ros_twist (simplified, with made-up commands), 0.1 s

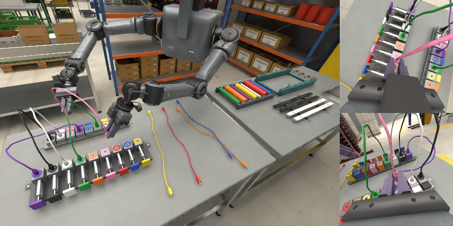R 698 -318 156, 71 60 -37, 63 -78 -4, 14. L 713 -45 165, 51 -26 -82, -47 -88 -2, 14. Base. Camera 1027 341 678, -70 -29 -65, -43 90 7

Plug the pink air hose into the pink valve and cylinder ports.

right_twist: {linear: {x: 0.059, y: 0.029, z: -0.153}, angular: {x: -0.06, y: -0.10, z: -0.08}}
right_gripper: {position: 0.000}
left_twist: {linear: {x: 0.054, y: -0.035, z: -0.140}, angular: {x: 0.00, y: 0.00, z: 0.00}}
left_gripper: {position: 0.000}
cmd_vel: {linear: {x: 0.000, y: 0.000}, angular: {z: 0.00}}
